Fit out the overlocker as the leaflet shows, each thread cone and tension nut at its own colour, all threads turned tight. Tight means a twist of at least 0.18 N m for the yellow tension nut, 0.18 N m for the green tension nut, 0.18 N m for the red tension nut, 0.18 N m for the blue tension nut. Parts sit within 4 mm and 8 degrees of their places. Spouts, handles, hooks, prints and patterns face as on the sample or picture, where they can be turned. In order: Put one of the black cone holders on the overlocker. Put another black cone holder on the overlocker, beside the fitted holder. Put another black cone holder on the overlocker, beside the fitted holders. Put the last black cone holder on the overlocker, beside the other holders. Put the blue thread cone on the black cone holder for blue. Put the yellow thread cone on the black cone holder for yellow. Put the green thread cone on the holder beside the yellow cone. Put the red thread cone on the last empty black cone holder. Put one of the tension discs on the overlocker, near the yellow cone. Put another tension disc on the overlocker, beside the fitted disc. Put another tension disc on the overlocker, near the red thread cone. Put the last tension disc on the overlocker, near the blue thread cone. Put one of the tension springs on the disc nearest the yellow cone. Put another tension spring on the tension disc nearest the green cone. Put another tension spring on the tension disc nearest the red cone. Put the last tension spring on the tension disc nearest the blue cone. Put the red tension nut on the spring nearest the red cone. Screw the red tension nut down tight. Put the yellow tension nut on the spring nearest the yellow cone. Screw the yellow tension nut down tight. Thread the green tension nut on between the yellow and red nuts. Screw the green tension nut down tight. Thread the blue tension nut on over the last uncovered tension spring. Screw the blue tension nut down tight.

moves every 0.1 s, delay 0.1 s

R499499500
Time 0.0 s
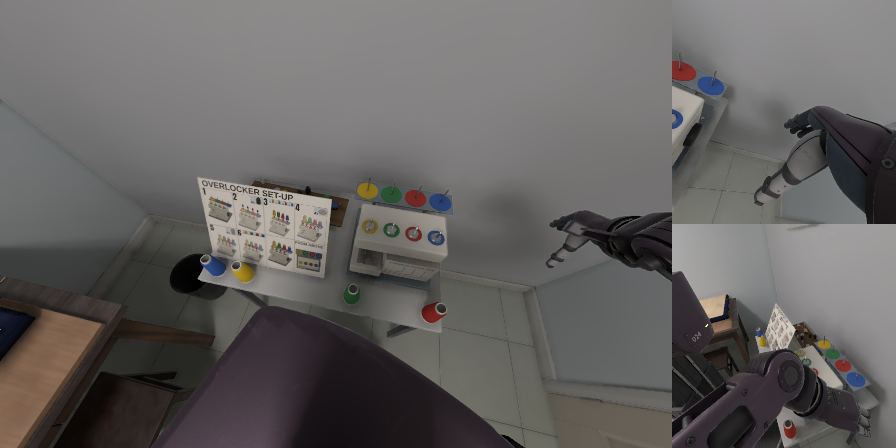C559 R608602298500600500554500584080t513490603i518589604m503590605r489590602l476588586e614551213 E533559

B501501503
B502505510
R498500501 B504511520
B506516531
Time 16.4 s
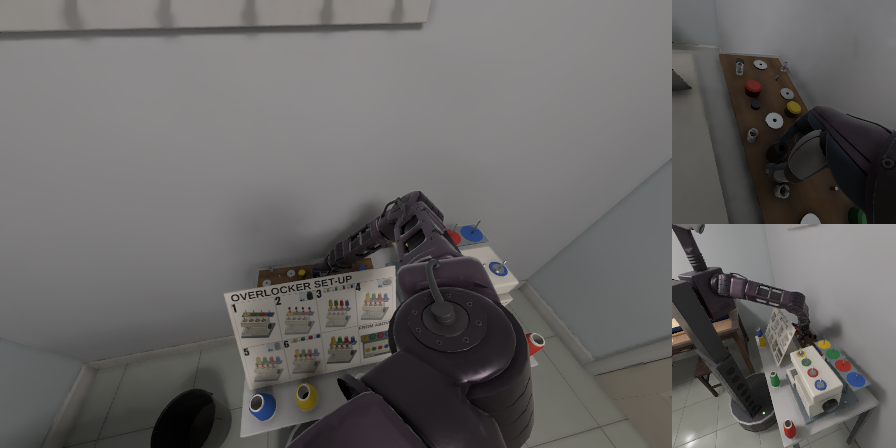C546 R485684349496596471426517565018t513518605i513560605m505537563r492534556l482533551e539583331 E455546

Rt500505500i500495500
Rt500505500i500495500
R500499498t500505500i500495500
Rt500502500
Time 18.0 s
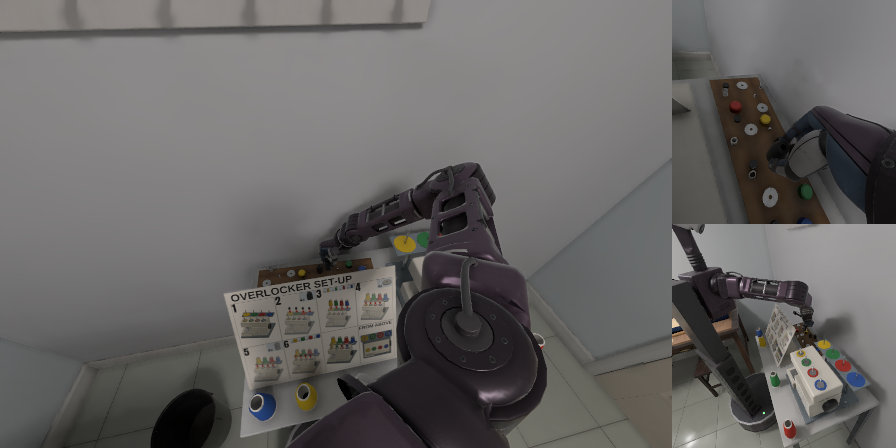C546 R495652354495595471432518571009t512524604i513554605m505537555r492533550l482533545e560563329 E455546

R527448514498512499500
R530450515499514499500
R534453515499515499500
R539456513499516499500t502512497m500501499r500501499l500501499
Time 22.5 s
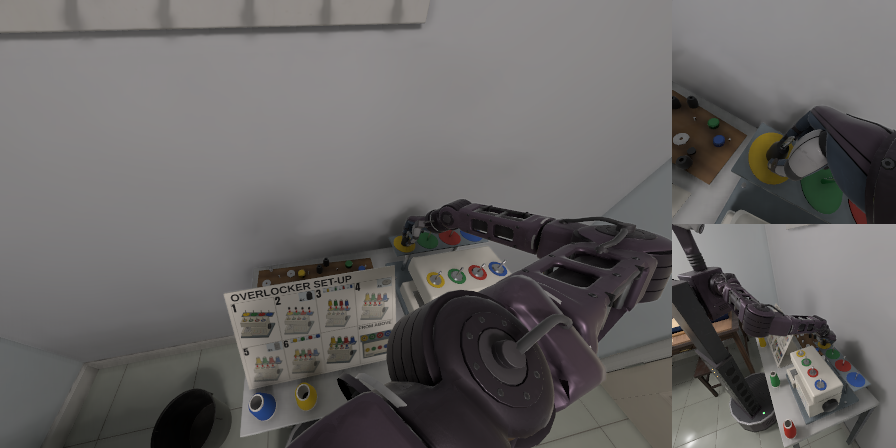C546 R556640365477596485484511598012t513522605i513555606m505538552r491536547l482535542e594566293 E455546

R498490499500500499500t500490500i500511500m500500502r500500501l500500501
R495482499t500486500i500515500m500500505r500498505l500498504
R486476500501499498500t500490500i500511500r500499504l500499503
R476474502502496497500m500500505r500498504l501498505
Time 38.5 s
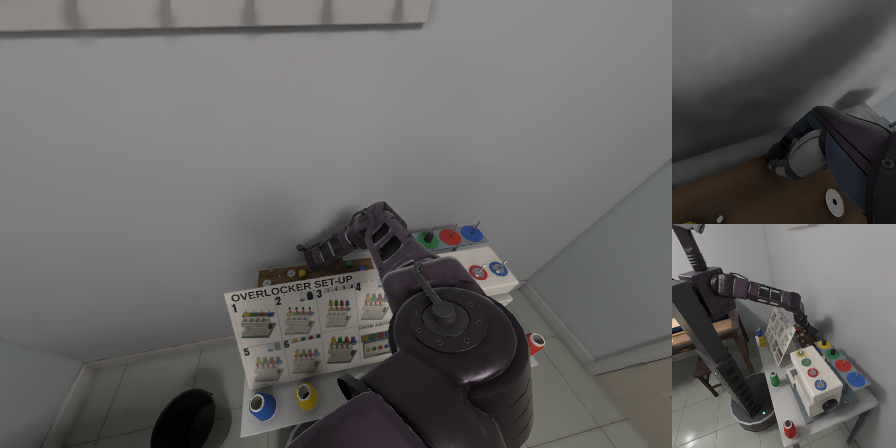C546 R494678373482597516568500573010t513522605i513552606m506537554r492534548l482534544e526587331 E455546

R529454496
R536450496m500501499r499501499l500501499
R540450498e553463499
R542452500500501500500e553465493
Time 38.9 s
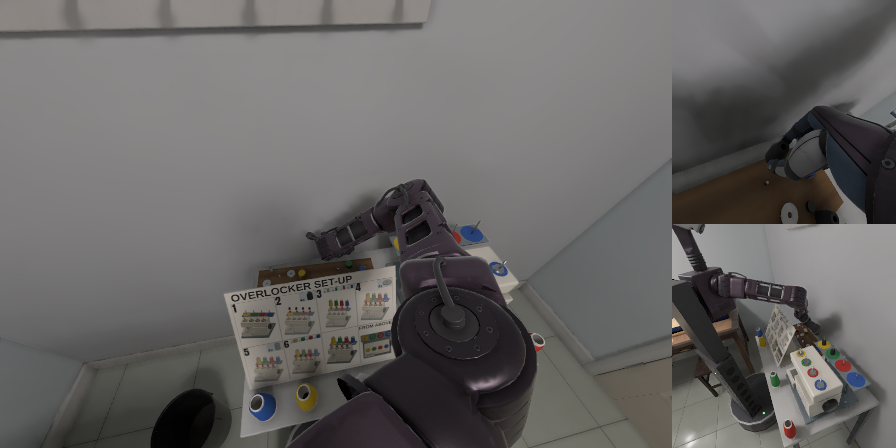C546 R505662372482597516567500574010t513522605i513552606m506538553r492535547l482534543e544574333 E455546

R543455502500502500500e551468488
R545457503499504501500
R547459505499506501500
R550461504500507500500
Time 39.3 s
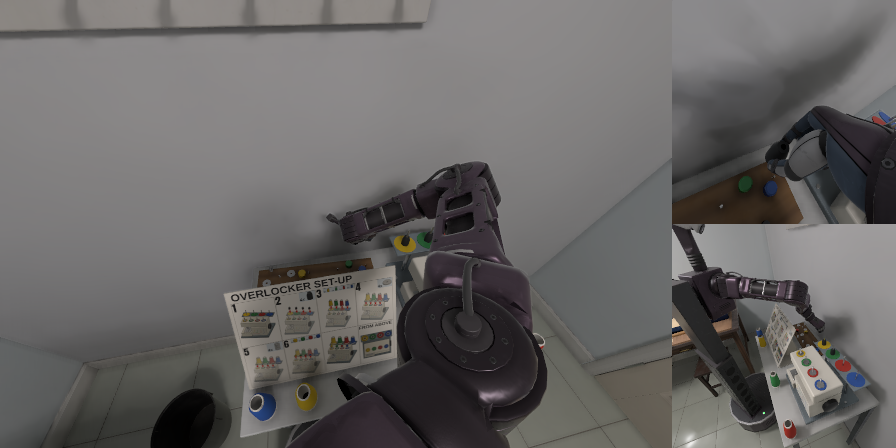C546 R522645373482597516571501571010t513522605i513552606m506538553r491535547l482535543e563563327 E455546

R551463503500507500500
R552465501500508500500
R553467500500509500500
R554469498500510499500
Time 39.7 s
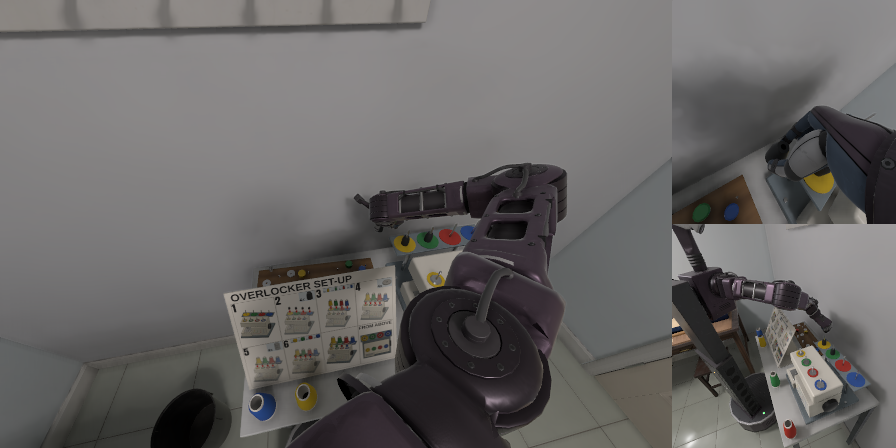C546 R542632374483597518578502563010t513522605i513552606m506538553r491535547l482535543e579558316 E455546

R555470496500511499500
R555471495501511499500
R556473495501510499500
R558479496500508499500
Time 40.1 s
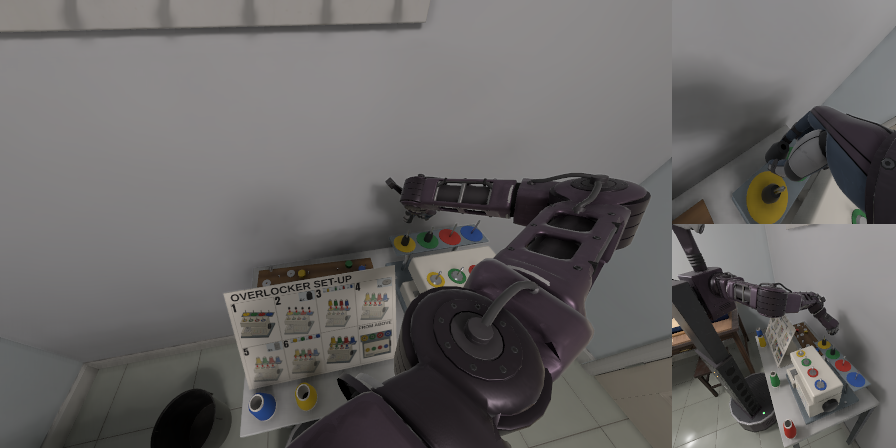C546 R566620373487597521586501551010t513522605i513552606m506538553r491535547l482535543e589555303 E455546

R560486496500507499500
R561495496
R559502496
R548508496500501500500
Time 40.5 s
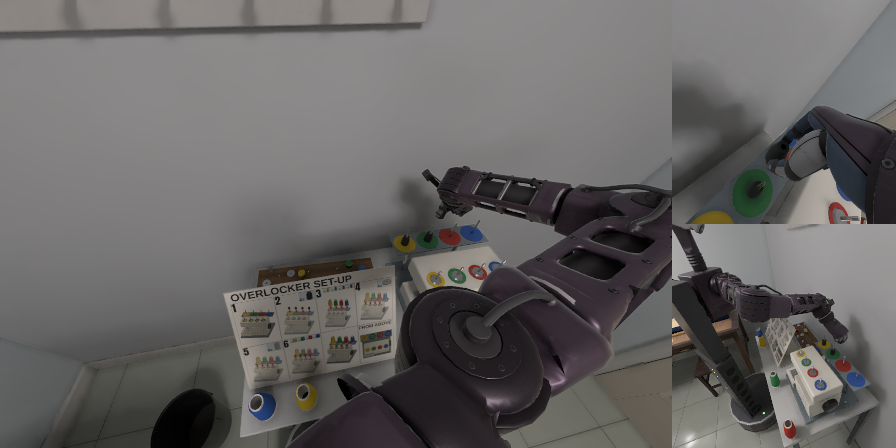C546 R586618372489597521588500547010t513522605i513552606m506538553r491535547l482535543e595553292 E455546

R534511497
R518508499
hold
R500500500
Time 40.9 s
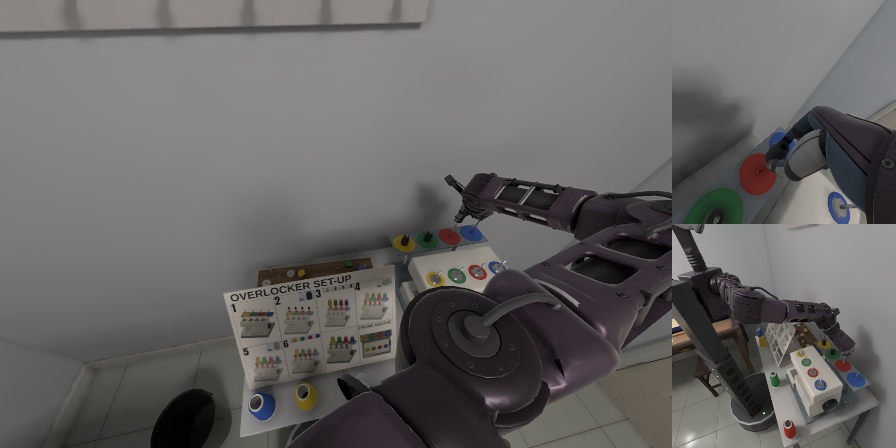C546 R596621371488597521589501546010t513522605i513552606m506538553r491535547l482535543e596553290 E455546

R498500499
hold
R498502500501500499500
R498505500
R498509500501500499500
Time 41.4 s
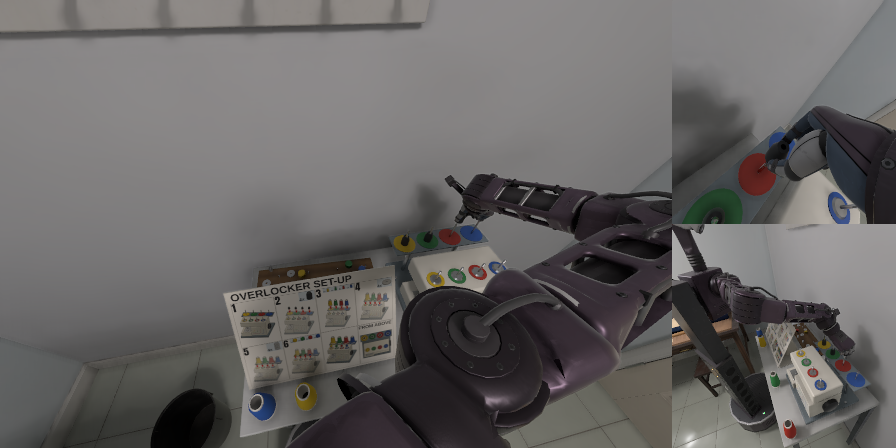C546 R596622371489597522589500546010t513522605i513552606m506538553r491535547l482535543e596553290 E455546

R498512499
R499514500
R498517500
R498520500
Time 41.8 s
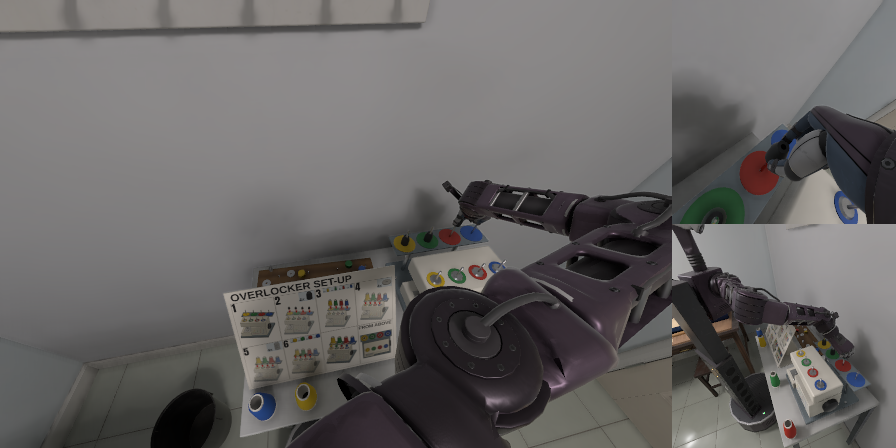C546 R596627371490597522589499546010t513522605i513552606m506538553r491535547l482535543e595554292 E455546

R498521500
R499521499
R499521499
R499519499
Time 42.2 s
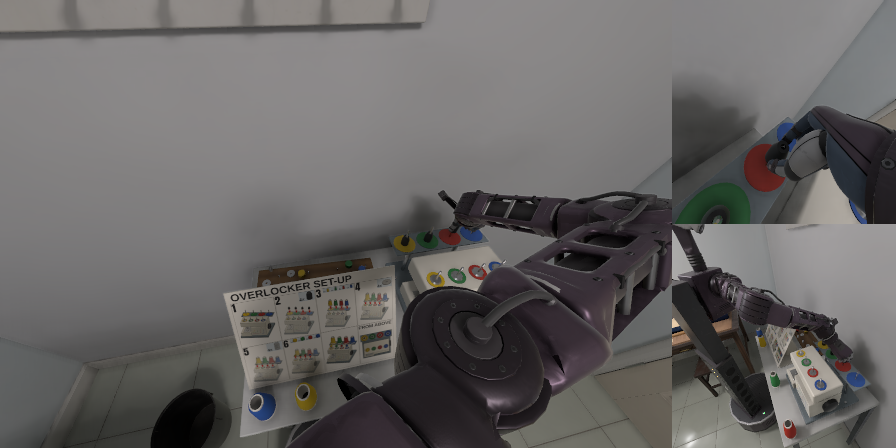C546 R596635371490597522589499546010t513522605i513552606m506538553r491535547l482535543e593556295 E455546

R499514500
R499508500
hold
R498501499
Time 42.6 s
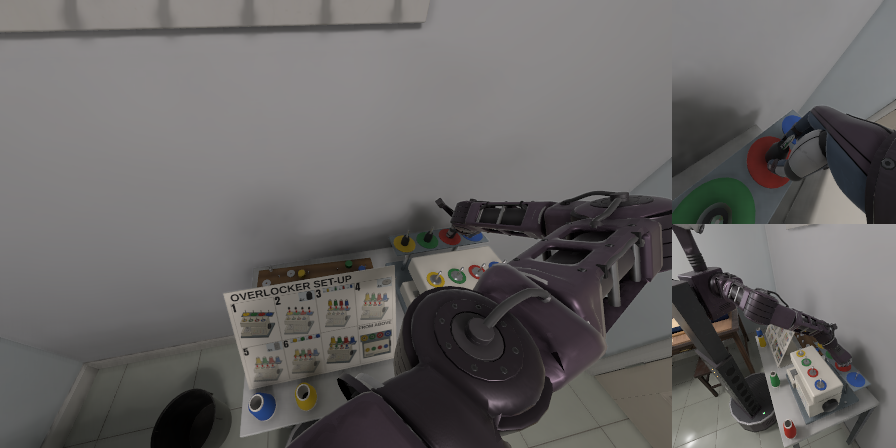C546 R596640371490597522589499546010t513522605i513552606m506538553r491535547l482535543e592557298 E455546

hold
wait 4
R498500500
hold
hold
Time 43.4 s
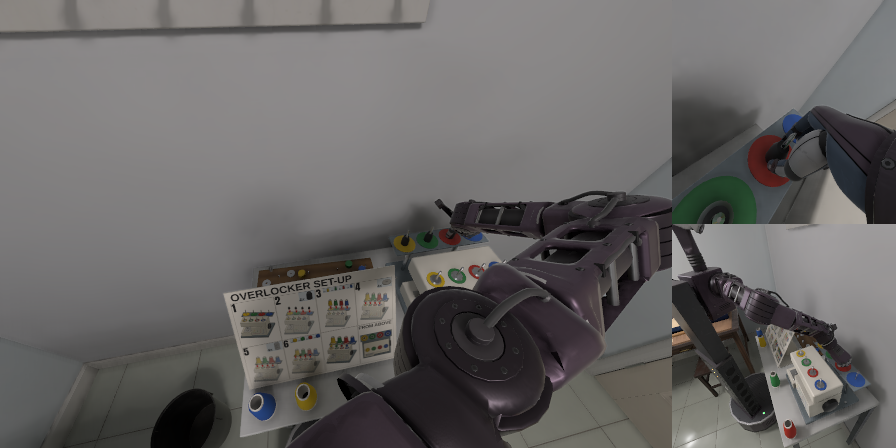C546 R595640371490597522589499546010t513522605i513552606m506538553r491535547l482535543e592557298 E455546

hold
R498500500500499500500t501507499i501493498
R499500500500498500500t500499500i500499500
Rt500498500i500502500
R499498500500498500500t500496500i500504500
R498491499500500499500t500490499i500513499m500500502r500500501l500500501
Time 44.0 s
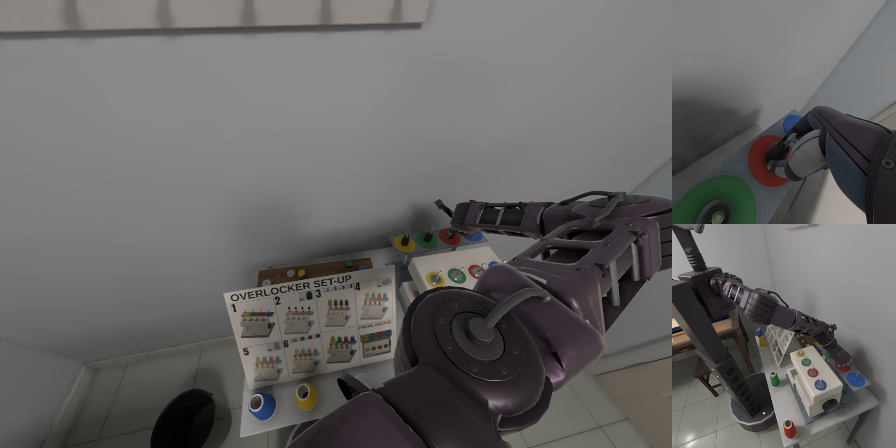C546 R595640371489597522588499547013t513520605i513553606m506538553r491535547l482535543e592557298 E455546

R498482498499501499500t500485499i500518499m500499505l500499504
R497473492497501499500t500491500i500514500m500498506r500499505
R495469485494498499500i500506500m500499506r500499504
R490471473490495498500m499500505l501498503
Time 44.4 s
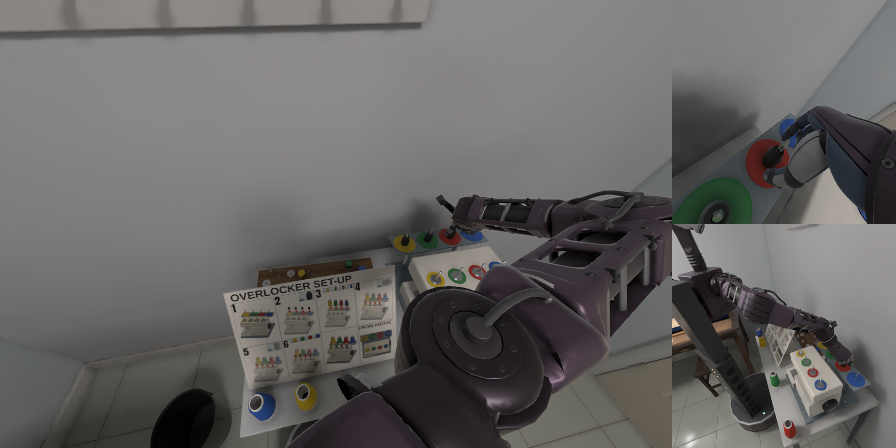C546 R595633370490597520588499547033t513508604i513570605m506537558r491534550l482534546e595554293 E455546

R483478465488492498500t500501500r500500502l501499503
R470487464488488499500e506489482
R457495468489485500500m500500501r500500502e503493491
R447501475490483500500r500500502l500500501e498498504
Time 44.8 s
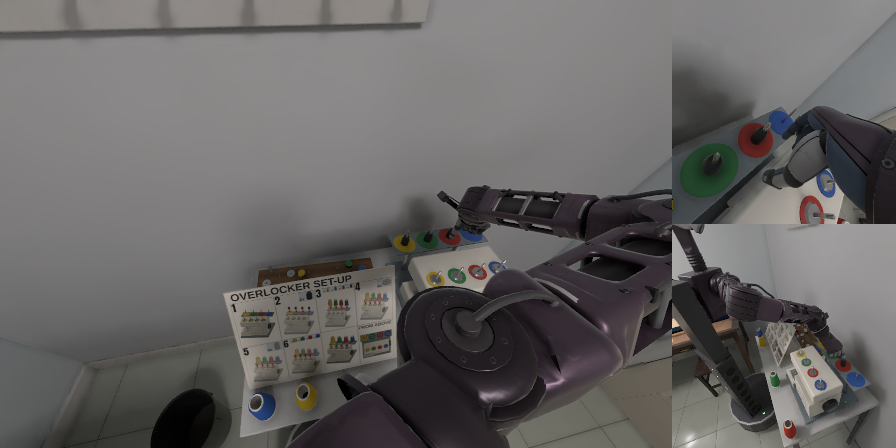C546 R585625356491600503580506559032t513509604i513570605m505537562r492534553l482533549e597549286 E455546

R442504481491483500500e496500512
R439508485492483501500r500500502
R439509487493484501500r500500501
R440513490493484500500
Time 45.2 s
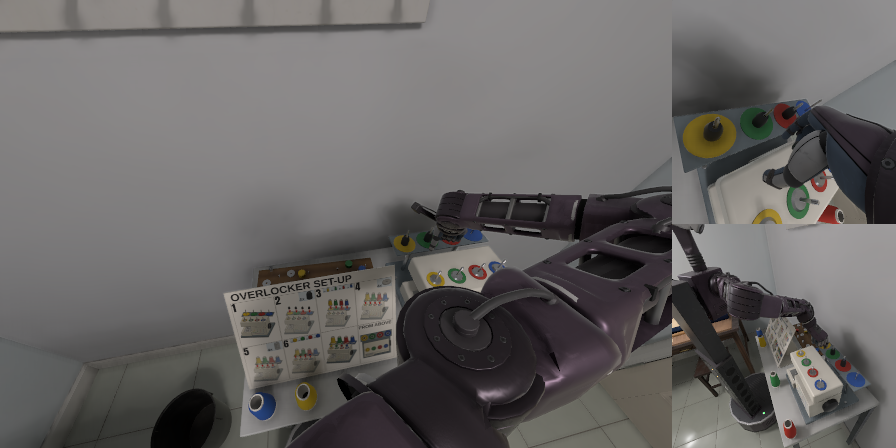C546 R566627350491599492568512573032t513509604i513570605m505537562r492534555l482532550e595550293 E455546

R441517492493485499500
R443524495493487498500
R447530498494489497500
R455539502496493496500
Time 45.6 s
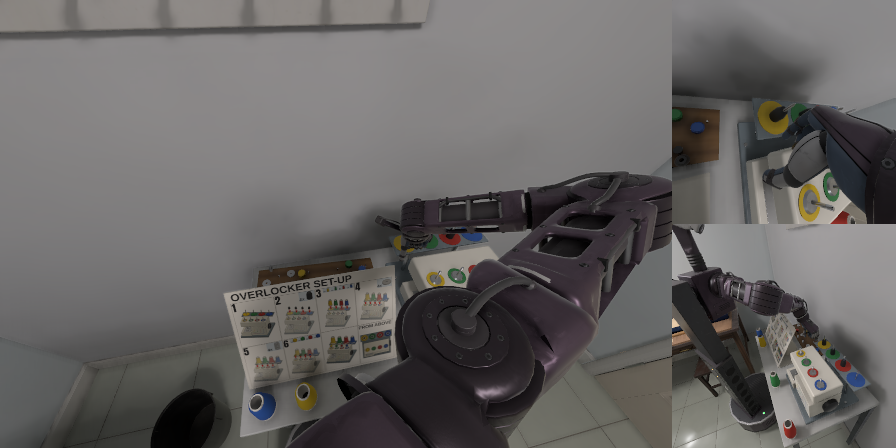C546 R545635346495598482554518582032t513509604i513570605m505537562r492534555l482532550e585555309 E455546

R463547505497497495500
R472553508498503494500
R477555507498508493500
R477554504497513493500
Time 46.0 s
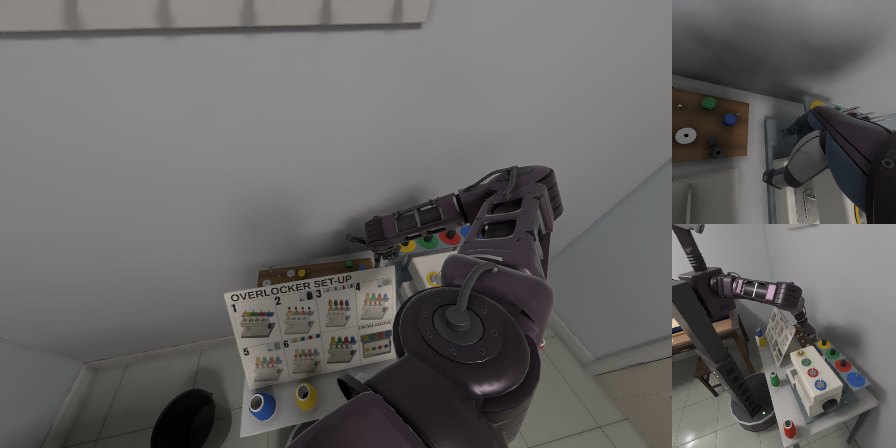C546 R532653348502597477553518583032t513509604i513570605m505537562r492534555l482532550e567565325 E455546

R475550499496516494500e445532523
R477541496496514496500e452527516
R482529495498511497500
R490516496499506498500
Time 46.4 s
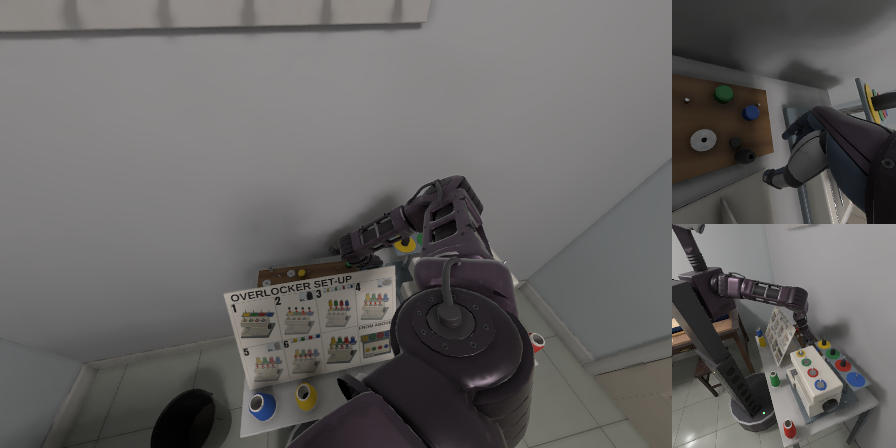C546 R524672348505596471569517570032t513509604i513570605m505537562r492534555l482532550e549575331 E455546

hold
hold
R500499499
hold
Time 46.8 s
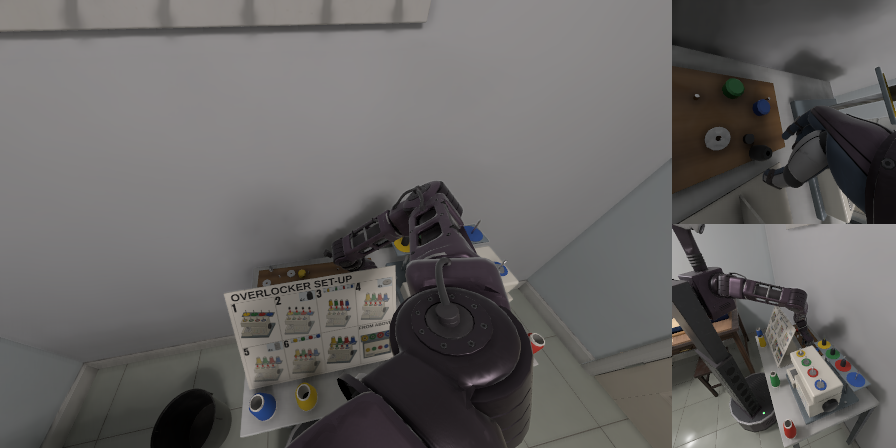C546 R522673348505596471571517568032t513509604i513570605m505537562r492534555l482532550e547577332 E455546

hold
hold
R501499499
hold
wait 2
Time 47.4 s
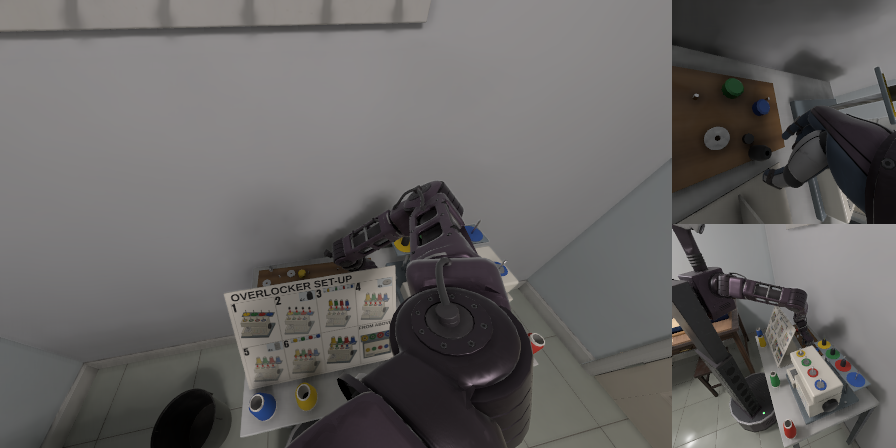C546 R523673347505596471571517568032t513509604i513570605m505537562r492534555l482532550e547577332 E455546

R499507499t500505500i500495500
R498514499
R498520498t500505500i500495500
R498520498t500504500i500495500
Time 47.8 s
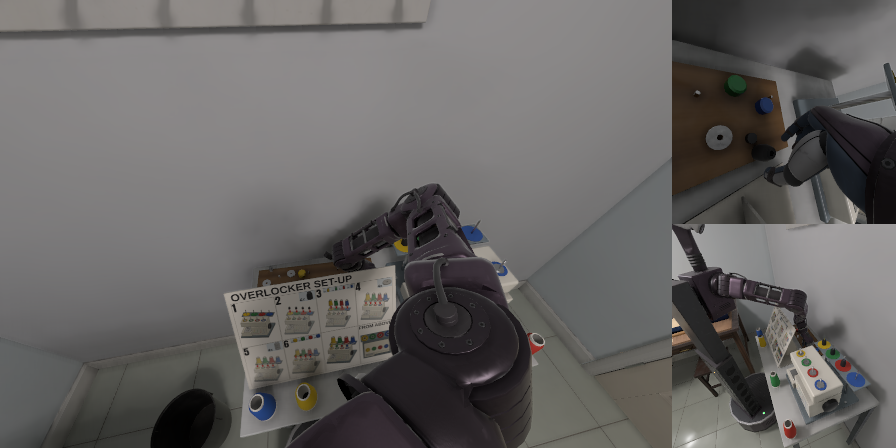C546 R522678347505596471571517568025t513513605i513565605m505537562r492534555l482532550e545580331 E455546

R499518498t500504500i500495500
R499514499t500504500i500495500
R499508499t500504500i500495500
Rt500504500i500494500
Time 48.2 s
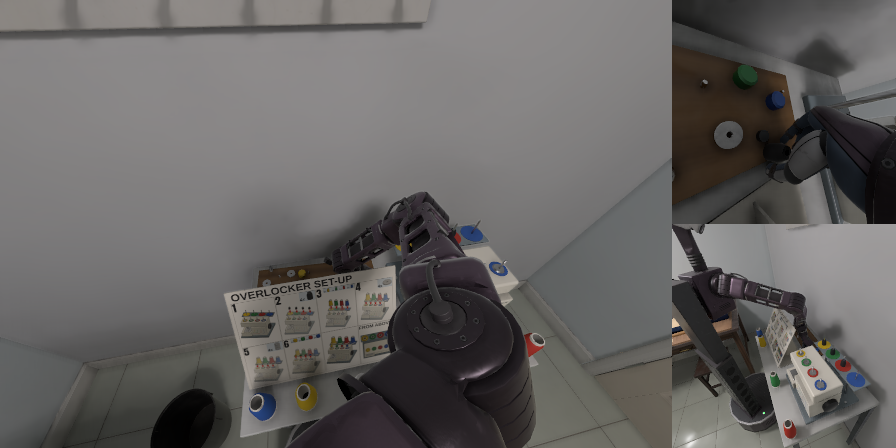C546 R522684347505596471571517568018t513518605i513560606m505537562r492534555l482532550e542583331 E455546

Rt500504500i500494500
Rt500504500i500494500
Rt500505500i500494500
Rt500501500i500497500
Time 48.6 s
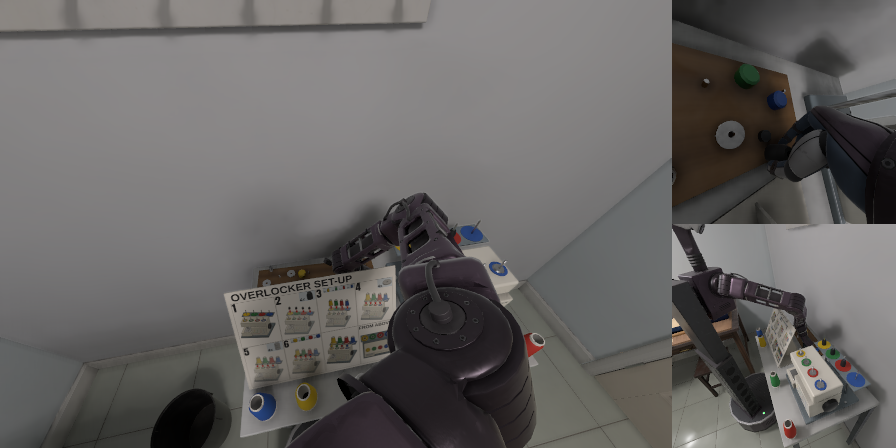C546 R522684347505596471571517568012t513521605i513554606m505537562r492534555l482532550e542584331 E455546

Rt500505499i501494498
Rt501510497i502490496m500500497r500500498l500501498
Rt501513496i502488495l501500498
R500493500500499500500i501489496r500500497
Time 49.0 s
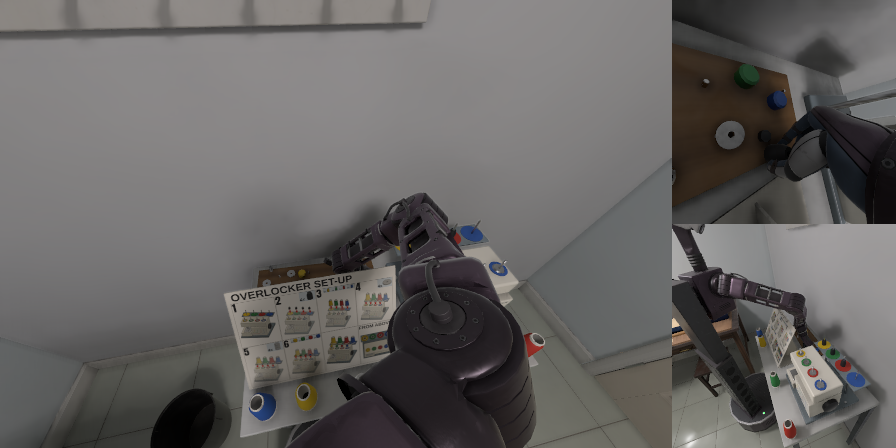C546 R522684347505596471571517568010t513522604i513552605m505537560r492534554l482533548e542583331 E455546

R501481502500497500500t501513497i501488497m500500497l501501498
R503466506500492501500r500500498l501500498
R506454510500485501500m500500497r500500498
R508447512500481500500t501512497m500500497r500500498l500500498
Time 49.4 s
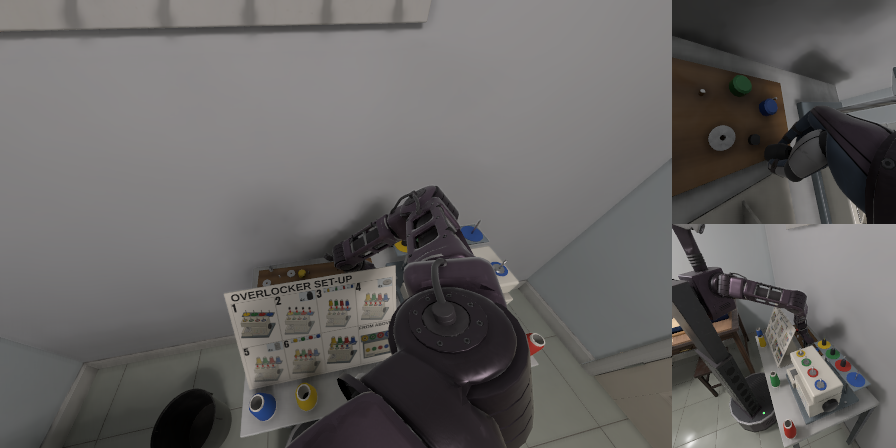C546 R524670350508596472562517577010t513522604i513553606m505537557r492534551l483533546e549576331 E455546

R509446514500478500500
R509448514499478500500m500500498r500500498l500500498
R509451514499478500500m500500498r500500498l500501498
R510453514499478500500
